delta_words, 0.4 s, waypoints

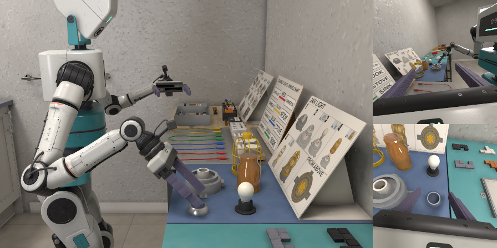R 26 423 880, 68 73 -7, -11 0 -99, 88. L -61 235 1525, 20 7 -98, -98 -1 -20, 128. Camera 475, 0 24 97, 100 2 0

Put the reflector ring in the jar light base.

R left 1 down 31 away 1 ccw 1 L right 0
